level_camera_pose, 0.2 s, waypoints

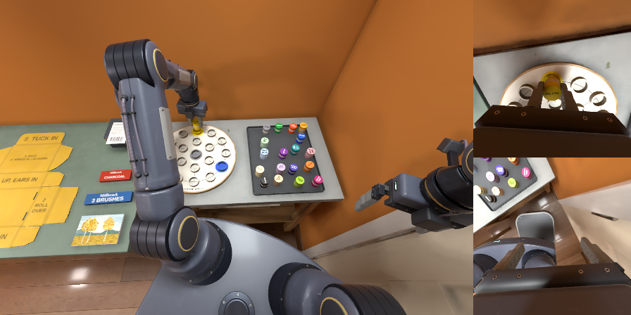R 321 415 113, 0 100 0, 93 0 -38, 110. L -177 663 587, 0 100 0, 98 0 -19, 31. Base. Head 22 58. Camera 729, 0 85 53, 100 0 0
R580604278500600500593500462110 L456666397500600500598500481031 B500500500 E500500

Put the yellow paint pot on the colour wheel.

L455666397500600500598500481021
